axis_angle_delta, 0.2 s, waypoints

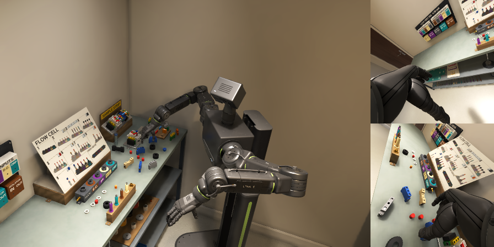R 390 -365 137, 1 -1 -100, 97 26 0, 39, tips 12 4 105, 13 75 105, 6 36 63, -8 34 56, -18 33 50. L 362 465 351, 0 0 -100, -100 0 0, 81, tips 13 10 103, 18 -89 104, 3 -90 105, -11 -90 102, -24 -88 86. Base. Camera 589 1232 1193, -22 -84 -49, -97 21 8

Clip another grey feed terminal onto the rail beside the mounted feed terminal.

right position: -1.6 6.6 -1.9; rotation: 0.03 0.04 1.00 14.5; gripper: 3.9; thumb: 0.0 -0.1 0.0; index: 0.0 0.1 0.0; middle: 0.0 0.0 -0.1; ring: 0.0 0.0 0.0; little: 0.0 0.0 0.0
left position: 0.0 0.0 0.0
